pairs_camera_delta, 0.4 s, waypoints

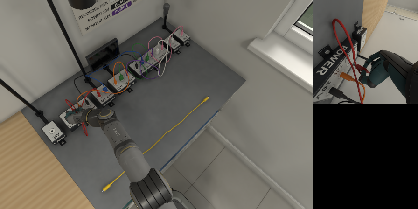R -350 23 829, -46 -46 76, -87 41 -28, 2, tips 14 28 91, 17 46 93, 5 39 53. Base. Camera 1655, 5 -44 -90

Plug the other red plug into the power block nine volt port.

position x=-4 y=+0 z=+3 rotation rx=+1.8 ry=-1.9 rz=+1.0 grip=-2 thumb thumb_x=+1 thumb_y=+12 thumb_z=-6 index index_x=+0 index_y=-12 index_z=-7 middle middle_x=+0 middle_y=-1 middle_z=+0 | base forward=+0 left=+1 turn_left=+0.0
